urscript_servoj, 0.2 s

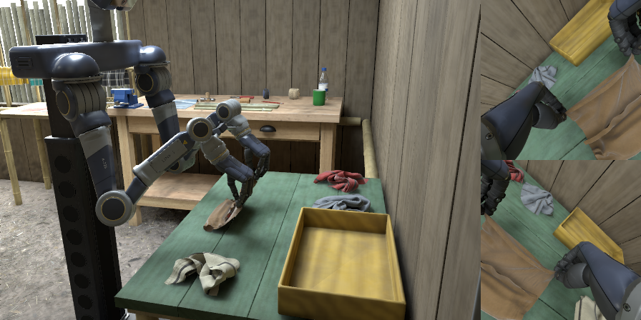R joints 24 28 -49 108 12 -93 24, 477 -93 110, -6 3 -100, 99 14 -5, 0, tips 15 43 124, 21 54 126, 4 44 124, -12 47 122, -28 49 109. L joints -7 20 -7 109 2 -94 5, 478 107 111, -5 -2 -100, -98 17 5, 0, tips 12 -40 124, 17 -51 126, 4 -49 125, -12 -47 122, -28 -49 109. Torso joints 570. Base. Camera 776 -1149 580, -26 92 -30, 97 26 -2
servoj([0.4272, 0.4847, -0.8594, 1.8904, 0.2020, -1.6215, 0.4255]) # right
rq_move(255) # right
set_thumb([0.015, 0.043, 0.124]) # right
set_index([0.021, 0.054, 0.126]) # right
set_middle([0.004, 0.044, 0.124]) # right
set_ring([-0.012, 0.047, 0.122]) # right
set_little([-0.028, 0.049, 0.109]) # right
servoj([-0.1148, 0.3450, -0.1149, 1.9014, 0.0288, -1.6447, 0.0823]) # left
rq_move(255) # left
set_thumb([0.012, -0.040, 0.124]) # left
set_index([0.017, -0.051, 0.126]) # left
set_middle([0.004, -0.049, 0.125]) # left
set_ring([-0.012, -0.047, 0.122]) # left
set_little([-0.028, -0.049, 0.109]) # left
set_torso([0.570])
set_base([0.000, 0.000, 0.0000])

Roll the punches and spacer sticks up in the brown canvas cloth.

servoj([0.4399, 0.4973, -0.8794, 1.9406, 0.2137, -1.6735, 0.4496]) # right
rq_move(254) # right
set_thumb([0.018, 0.065, 0.114]) # right
set_index([0.020, 0.038, 0.120]) # right
set_middle([0.005, 0.040, 0.121]) # right
set_little([-0.028, 0.050, 0.109]) # right
servoj([-0.1186, 0.3445, -0.1168, 1.9553, 0.0269, -1.7009, 0.0885]) # left
set_thumb([0.018, -0.065, 0.114]) # left
set_index([0.020, -0.036, 0.119]) # left
set_middle([0.005, -0.043, 0.122]) # left
set_little([-0.028, -0.048, 0.109]) # left
set_base([0.000, 0.000, 0.0001])
